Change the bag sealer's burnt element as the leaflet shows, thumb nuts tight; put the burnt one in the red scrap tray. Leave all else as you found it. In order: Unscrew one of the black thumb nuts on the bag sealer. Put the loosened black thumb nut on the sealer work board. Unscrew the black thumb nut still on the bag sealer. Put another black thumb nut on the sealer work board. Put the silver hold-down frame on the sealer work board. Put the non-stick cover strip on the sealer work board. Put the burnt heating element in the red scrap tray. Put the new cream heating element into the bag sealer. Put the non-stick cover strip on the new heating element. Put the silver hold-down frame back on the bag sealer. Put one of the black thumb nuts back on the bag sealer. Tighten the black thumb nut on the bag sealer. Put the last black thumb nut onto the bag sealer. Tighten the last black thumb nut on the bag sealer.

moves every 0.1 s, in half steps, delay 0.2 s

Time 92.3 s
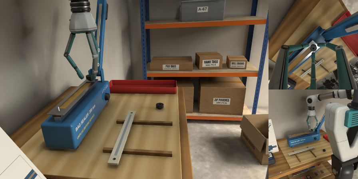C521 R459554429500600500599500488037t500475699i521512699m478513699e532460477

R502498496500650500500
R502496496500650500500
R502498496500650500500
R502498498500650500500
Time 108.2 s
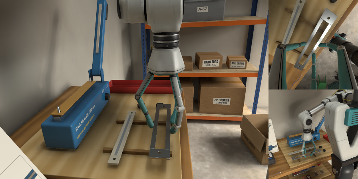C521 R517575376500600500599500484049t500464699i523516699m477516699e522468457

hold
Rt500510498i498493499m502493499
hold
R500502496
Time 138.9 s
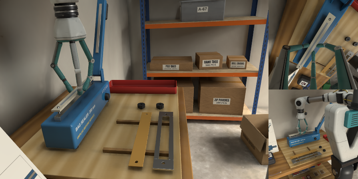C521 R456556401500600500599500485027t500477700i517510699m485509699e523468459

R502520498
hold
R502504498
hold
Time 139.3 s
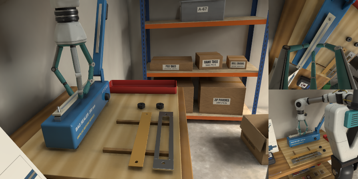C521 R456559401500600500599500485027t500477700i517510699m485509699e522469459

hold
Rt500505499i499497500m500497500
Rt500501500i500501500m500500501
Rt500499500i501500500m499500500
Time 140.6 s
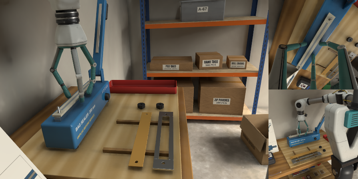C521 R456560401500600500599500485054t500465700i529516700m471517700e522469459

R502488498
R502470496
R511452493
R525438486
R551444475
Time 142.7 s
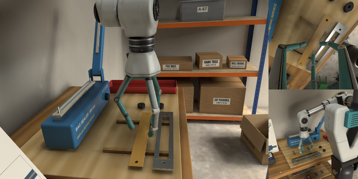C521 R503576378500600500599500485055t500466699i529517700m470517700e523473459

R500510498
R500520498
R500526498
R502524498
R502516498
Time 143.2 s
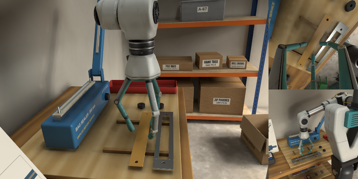C521 R503578378500600500599500485055t500466699i529517700m470517700e523474459

R502508498
hold
hold
hold
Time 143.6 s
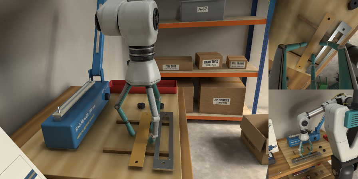C521 R503581378500600500599500485055t500466699i529517700m470517700e523476459

Rt500504501i495497500m504497500
hold
Rt500505500i495497500m504497500
Rt500502500i499500500m501500500
Rt500506498i493497498m506497498
Ri493496498m507497498
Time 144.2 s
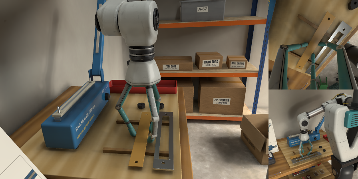C521 R503581378500600500599500485045t500470700i524514700m475514700e523476459

R500496498t500506499m506496499
R500490498i497496499m502497500
R500484498i498496499m500497500
R502478498
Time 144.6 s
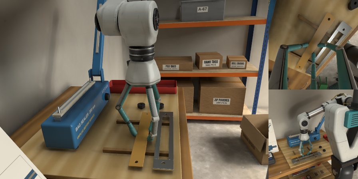C521 R503581378500600500599500485039t500472699i520514699m479514699e523476459

R502480498m501496500
Ri499495500
hold
hold
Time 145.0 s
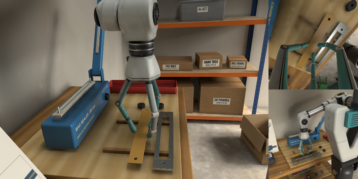C521 R503578378500600500599500485039t500472699i520513699m478513699e523475459

hold
R494478501
R483458506
R458436518i499495499m500496499
R437426530
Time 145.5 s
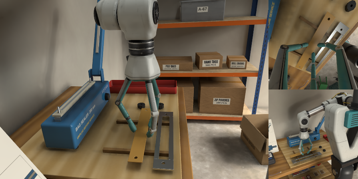C521 R502576378500600500599500485039t500472700i521513699m479513699e523473460

R417422542
R409420545
R407422547
R405424545
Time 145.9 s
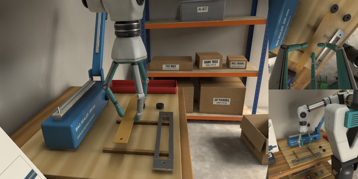C521 R494566383500600500599500485039t500472700i521513699m478513699e524469463

R399434548500502500500
R394448552
R394470552
R398490550
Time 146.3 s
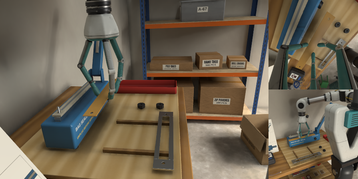C521 R477554391500600500599500485039t500472700i521512699m478513699e525464464

R422510536
R449520525
R477520512
hold
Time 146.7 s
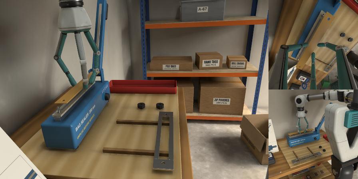C521 R459551400501600499599499484039t500472700i521512699m478513699e523466460

hold
R502498496502500502500
hold
hold
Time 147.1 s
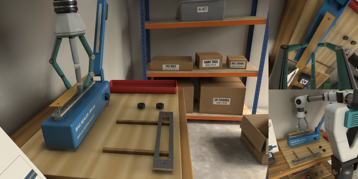C521 R456554401500600500599500484039t500472700i521512699m478513699e523467459

hold
R502498498
R502500500500502500500
R502502500
R502506498
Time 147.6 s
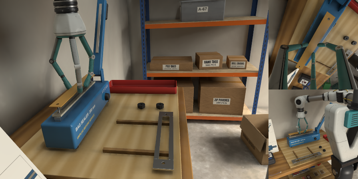C521 R456554401500600500599500484039t500472700i521512699m478513699e523467459

R502508498
R502508496
R502508498
R502508498
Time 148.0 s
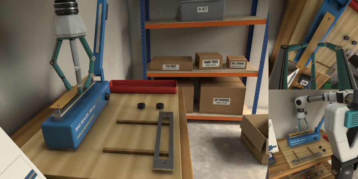C521 R456555401500600500599500484039t500472700i521512699m478513699e523467459

hold
hold
hold
hold
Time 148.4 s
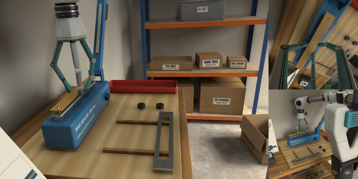C521 R456556401500600500599500484039t500472700i521512699m478513699e523468459

R502504498
R502510498
R502516498
R502514496e498506496
R502508496e498502496
hold
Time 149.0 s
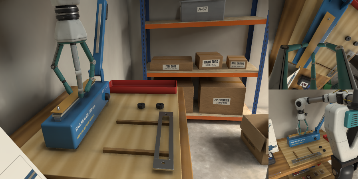C521 R456558401500600500599500484039t500472700i521512699m478513699e523469459

Rm499497500
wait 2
Rt500503500i499498500m500498500
Rt500499500i500499500m501500500
Ri501500500m499500500
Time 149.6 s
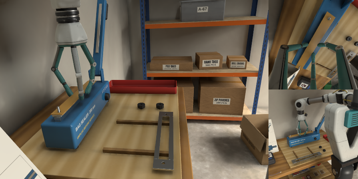C521 R457559401500600500599500484041t500470700i521513699m478513699e523469459

Rt500499500i502501500m498501500
Rt500498500i502501500m497501500
Rt500497500i503501500m497501500
Rt500492500i509505500m492504500
R502498498t500489500i513507500m488507500
Rt500492500
hold
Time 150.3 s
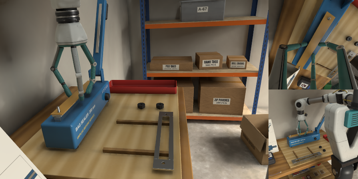C521 R457559401500600500599500484051t500465700i526515700m473515699e523469459

hold
hold
R502488498
R502470498
R513452493
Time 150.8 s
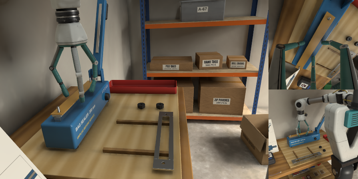C521 R457559401500600500599500484071t500458700i536521699m464521699e523469459

R530440485
R559450474
R586470460
R607498455
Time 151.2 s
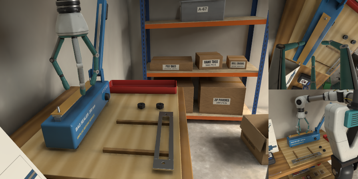C521 R459552400500600500599500484071t500458700i536521699m464521699e523466460

R616520449
R618536450
R616546449
R614550449e500512502
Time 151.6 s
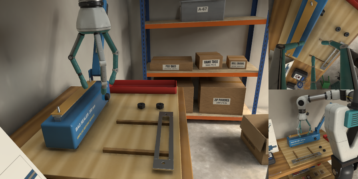C521 R476552393499600500599501484071t500458700i536521699m464521699e525462465

R613552451
R613552451
R613552451
R609554453
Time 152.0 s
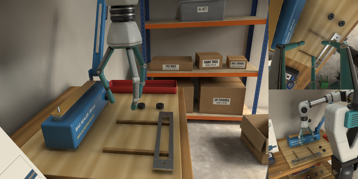C521 R495561385499600500599501483071t500458700i536521699m464521699e525464466

R603554456
R582552462
R557546474
R532534485
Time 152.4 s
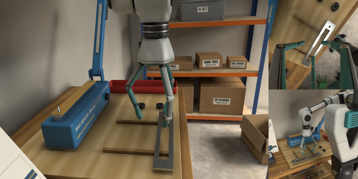C521 R513570378499600500599501484071t500458700i536521699m464521699e524469462

R515518493
R506508497500498500500
hold
hold
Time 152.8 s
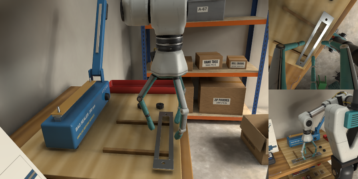C521 R519576376500600500599500484071t500458700i536521699m464521699e522473459

R500498498
hold
R500508498
R500518498
R500526498
R500524498
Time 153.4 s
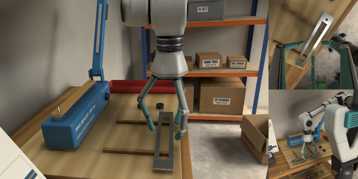C521 R519577376500600500599500484071t500458700i536521699m464521699e522474458

R502516498
hold
R502502496
hold
